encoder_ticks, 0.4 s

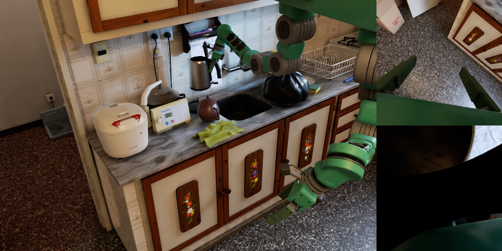R joints 78 17 43 46 58 -117 -17, 208 -827 254, 36 -11 -93, -31 -95 -1, 29. L joints 42 -48 52 111 86 -134 158, 322 339 272, 45 -37 -81, -67 -74 -3, 104. Torso joints 419. Base. Camera 654 944 930, -14 -86 -50, -98 20 -7
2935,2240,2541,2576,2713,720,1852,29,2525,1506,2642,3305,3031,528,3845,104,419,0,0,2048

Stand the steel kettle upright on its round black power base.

2915,2301,2481,2533,2672,806,1828,0,2523,1505,2639,3308,3027,532,3843,104,420,0,0,2048
